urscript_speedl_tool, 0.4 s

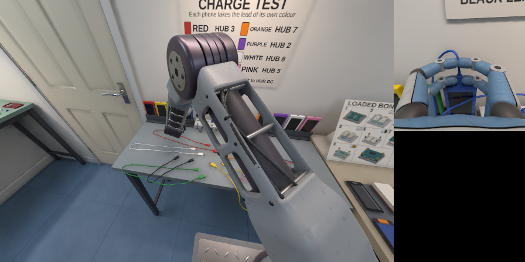R -60 384 697, 17 -4 99, 99 1 -17, 0, tips 19 -9 131, 18 5 131, -18 12 130, -18 -12 130. Base. Head 9 42. Camera 1415, 0 67 74, 100 0 0

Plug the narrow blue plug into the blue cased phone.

speedl(in_tool([0.001, 0.001, -0.005, 0.00, 0.00, 0.00]), a=5)
rq_move(255)
set_thumb([0.000, -0.009, 0.004])
set_index([0.000, 0.013, 0.007])
set_middle([0.000, 0.009, 0.005])
set_ring([0.000, -0.010, 0.006])
set_base([0.000, 0.000, 0.000])
set_head([0.00, 0.00])
